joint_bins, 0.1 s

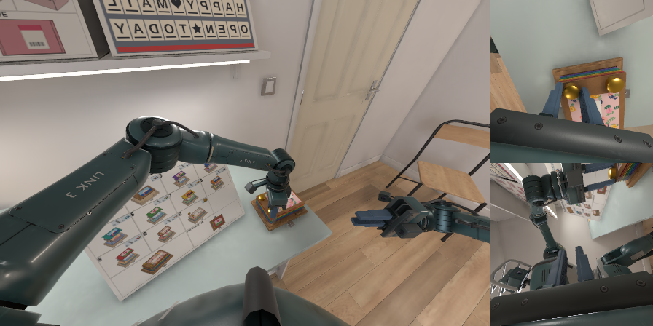R joints 79 76 -115 92 3 81 -36, 359 -261 196, -11 99 2, 1 2 -100, 16. L joints 92 -4 -116 69 -77 68 167, 462 -66 68, -2 1 -100, 99 11 -2, 29. Torso joints 436. Base. Head 4 39. Camera 115 6 555, 78 5 -63, 7 -100 0

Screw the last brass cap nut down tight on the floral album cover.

128 128 128 128 128 128 128 37 128 128 128 128 128 128 128 42 128 128 128 128 128 128
